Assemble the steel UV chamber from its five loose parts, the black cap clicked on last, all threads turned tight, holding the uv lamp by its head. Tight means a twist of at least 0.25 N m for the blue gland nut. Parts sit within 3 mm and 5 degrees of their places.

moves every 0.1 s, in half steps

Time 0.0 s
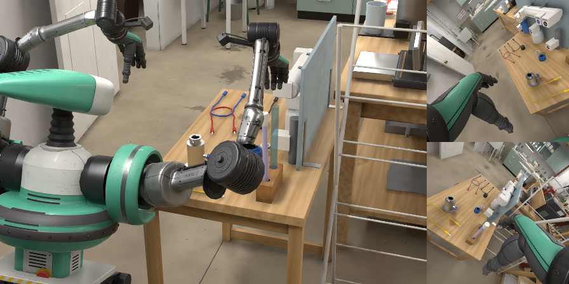C528 R531658618500600501528499596096t515488623i521606624m504606625r487607622l472604602e510664533 L443656656500600499472499404096t515512623i521394624m504394625r487393622l472396602e359641647

hold
R499492498e507502503 L499492498
R497478495502500499500e519500507 L498478494502500499500e503486501
R497460492e526488507 L497460492e504472500
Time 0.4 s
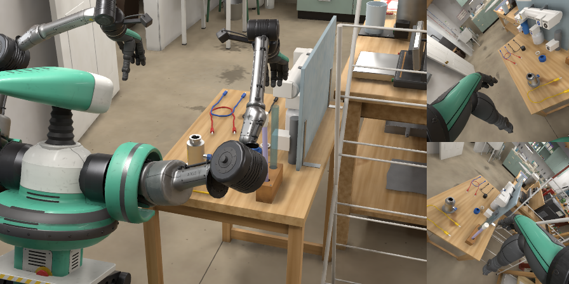C528 R531655618500600501528499596096t515488623i521606624m504606625r487607622l472604602e512664534 L443653655500600500472500404096t515512623i521394624m504394625r487393622l472396602e359640647

R497448492e521470508 L497448492e503460493
R498446497e513458506 L498444494e503456489
R500452500500500500500e508456502 L500452500e504458491
R501458502e508458497 L499460503e500460493
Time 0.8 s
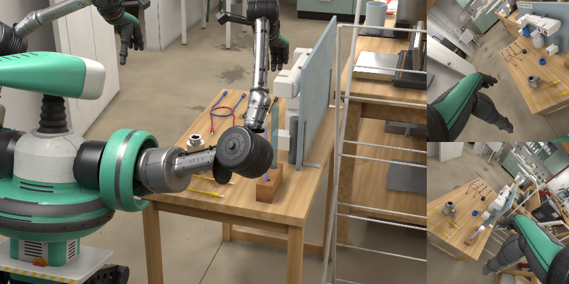C528 R531643617500600502528498596096t515488623i521606624m504606625r487607622l472604602e515656535 L442641654500600500472500404096t515512623i521394624m504394625r487393622l472396602e360631645

R499462503e507460496 L499462503e497460492
R499460503e503456498 L501460502e499460491
R501464502e503458498 L501464502e497462492
R500468504e505462497 L500468504e498464494
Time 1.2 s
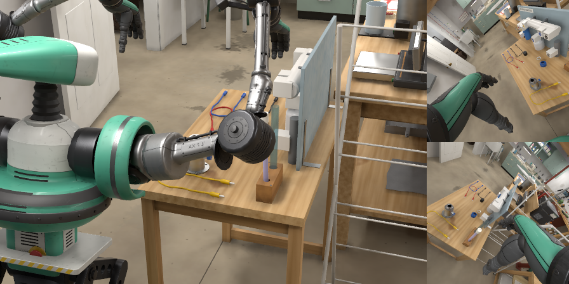C528 R531635617500600501528499596096t515488623i521606624m504606625r487607622l472604602e516646534 L442633655500600500472500404096t515512623i521394624m504394625r487393622l472396602e360622643

R502476506500500500500e507468500 L502476506e496468498
R502488506498500501500e508482502 L502488506498500501500e499482503
R500500504e507498503 L500500504
Re502502503
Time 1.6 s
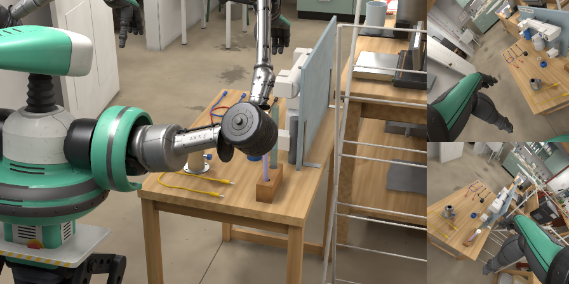C528 R531633618499600501528500596096t515488623i521606624m504606625r487607622l472604602e518642534 L443632656499600499472499404096t515512623i521394624m504394625r487393622l472396602e359618643

hold
hold
hold
B500501498
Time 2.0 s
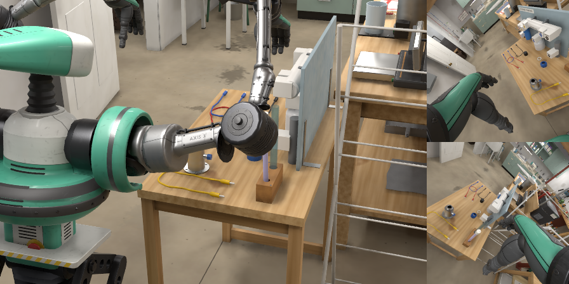C528 R531633618499600501528500596096t515488623i521606624m504606625r487607622l472604602e518642534 L443631656499600499472499404096t515512623i521394624m504394625r487393622l472396602e359618643

L500498500 B501504493
B502508486
B503513479
B505516473
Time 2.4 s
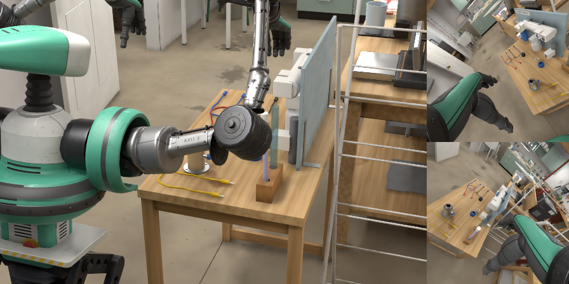C528 R531633614499600501533500594096t515488623i521606624m504606625r487607622l472604602e514642531 L444631656499600499468499405096t515512623i521394624m504394625r487393622l472396602e360618646

B506520466
B507523460
B507527454
B509530449
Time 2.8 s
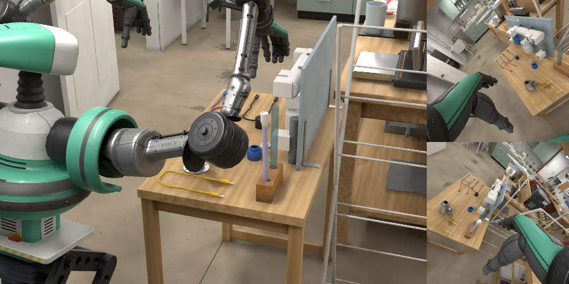C528 R528633602499600501545500590096t515488623i521606624m504606625r487607622l472604602e501642523 L447631655499600499456499410096t515512623i521394624m504394625r487393622l472396602e362618655

B510533443
B511535438
B512538434
B513541430
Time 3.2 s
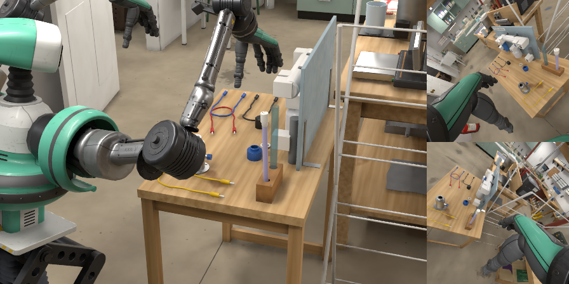C528 R520633586500600501561499580096t515488623i521606624m504606625r487607622l472604602e480642514 L451631653499600500440499420096t515512623i521394624m504394625r487393622l472396602e367618669

B514543426
B514544423
B515546421
B515547418
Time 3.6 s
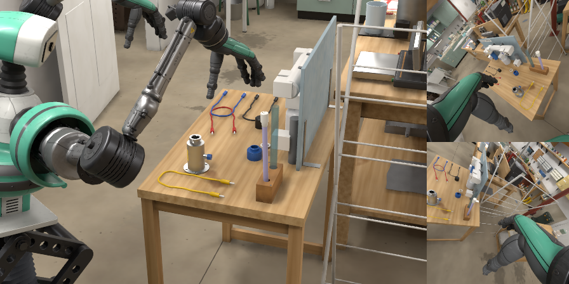C528 R506633568500600501577499563096t515488623i521606624m504606625r487607622l472604602e451642508 L454631650499600500423499436096t515512623i521394624m504394625r487393622l472396602e377618684

B516548416
B516548415
B517549415
B517549415
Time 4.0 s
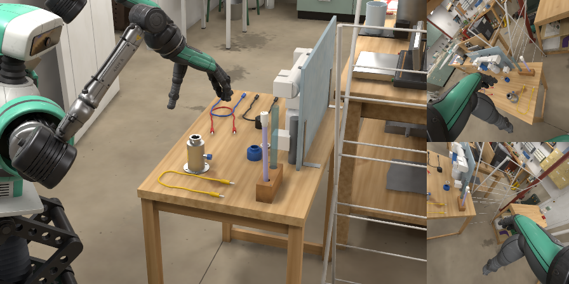C528 R487633553500600501591499541096t515488623i521606624m504606625r487607622l472604602e419643508 L458631645499600500409499458096t515512623i521394624m504394625r487393622l472396602e392618698

B516549415
B516548416
B516547418
B515546420
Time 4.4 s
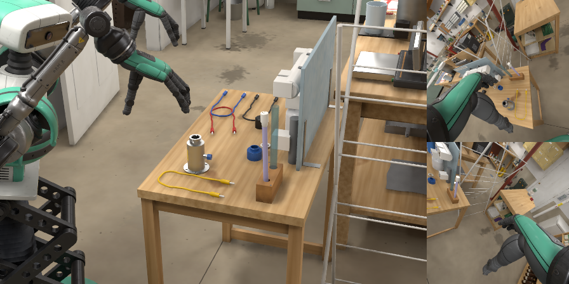C528 R466633544501600501598499517096t515488623i521606624m504606625r487607622l472604602e388642517 L460631640499600500402499482096t515512623i521394624m504394625r487393622l472396602e410618708

B514545422
B514543425
B513541429
B512539433
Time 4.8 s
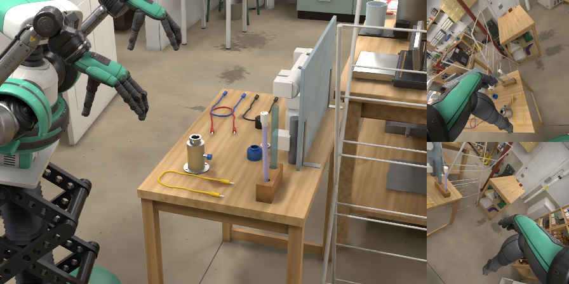C528 R446633540501600501600499495096t515488623i521606624m504606625r487607622l472604602e363642532 L461631636499600500400499504096t515512623i521394624m504394625r487393622l472396602e427618713

B511536438
B510533443
B509530448
B508527452
